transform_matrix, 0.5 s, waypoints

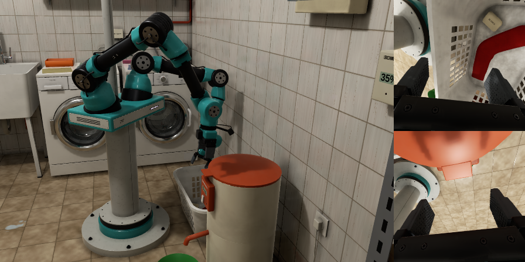R 623 -180 728, -6 -6 -100, 67 -74 0, 94. L 323 368 367, -40 -26 -88, 69 54 -48, 94. Camera 1198 -1411 1302, -42 84 -34, 89 45 1
right matrix: 0.737 0.673 -0.061 0.623 0.671 -0.740 -0.056 -0.180 -0.083 0.001 -0.997 0.728; gripper: 0.094
left matrix: -0.600 0.692 -0.402 0.323 0.799 0.542 -0.260 0.368 0.038 -0.477 -0.878 0.367; gripper: 0.094

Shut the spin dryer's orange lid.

right matrix: 0.738 0.672 -0.065 0.624 0.670 -0.740 -0.058 -0.179 -0.087 -0.001 -0.996 0.739
left matrix: -0.600 0.691 -0.402 0.323 0.799 0.542 -0.260 0.368 0.038 -0.477 -0.878 0.367
